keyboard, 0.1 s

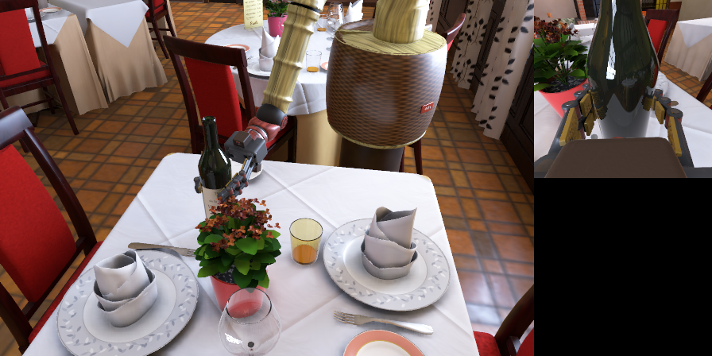R -132 559 737, -51 26 -82, -85 0 52, 69. Camera 712, 0 58 82, 100 1 0

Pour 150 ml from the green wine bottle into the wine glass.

> d10 r11 s1 q1 x10
